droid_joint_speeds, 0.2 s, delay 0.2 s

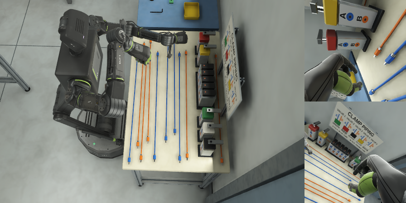R joints 133 27 -78 110 100 -102 85, 358 -48 473, 0 0 -100, 100 0 0, 13, tips 15 27 125, 15 67 125, 6 44 75, -10 40 66, -22 39 60. L joints 36 31 -32 91 -6 -89 11, 567 373 89, -6 66 -75, -100 -7 2, 14, tips 15 -26 125, 15 -66 125, 6 -44 75, -10 -40 66, -21 -39 59. Torso joints 452. Base. Camera 449 -786 1607, -3 42 -91, 100 4 -1

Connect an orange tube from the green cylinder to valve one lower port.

[0.00, 0.00, 0.00, -0.01, 0.00, 0.00, -0.01, 0.86, 0.000, 0.000, 0.000, 0.000, 0.000, 0.000, 0.000, 0.000, 0.000, 0.000, 0.000, 0.000, 0.000, 0.000, 0.000, 0.11, -0.24, -0.19, -0.08, -0.36, -0.07, -0.10, 0.86, 0.000, 0.000, 0.000, 0.000, 0.000, 0.000, 0.000, 0.000, 0.000, 0.000, 0.000, 0.000, 0.000, 0.000, 0.000, -0.004, 0.000, 0.000, 0.00]
